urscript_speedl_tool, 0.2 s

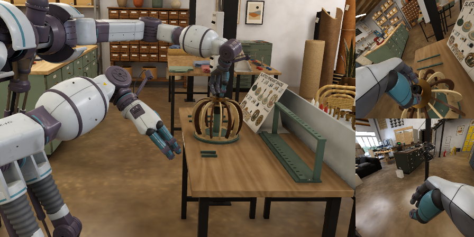R -11 375 950, 57 81 13, 23 0 -97, 15, tips 21 40 154, 33 75 155, 9 75 155. L 213 384 1746, 0 100 -1, 42 -1 -91, 31, tips 21 -32 153, 34 -84 155, 9 -84 154. Base. Camera 1437, 1 29 96, 100 -2 0

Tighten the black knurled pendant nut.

speedl(in_tool([0.000, 0.000, 0.000, 0.00, 0.00, 0.00]), a=5) # right
rq_move(224) # right
set_thumb([0.000, 0.000, 0.000]) # right
set_index([0.000, 0.000, 0.000]) # right
set_middle([0.000, 0.000, 0.000]) # right
speedl(in_tool([-0.001, -0.001, -0.002, 0.00, -0.03, -0.39]), a=5) # left
rq_move(188) # left
set_thumb([0.000, 0.000, 0.000]) # left
set_index([0.000, 0.000, 0.000]) # left
set_middle([0.000, 0.000, 0.000]) # left
set_base([0.000, 0.000, 0.00])
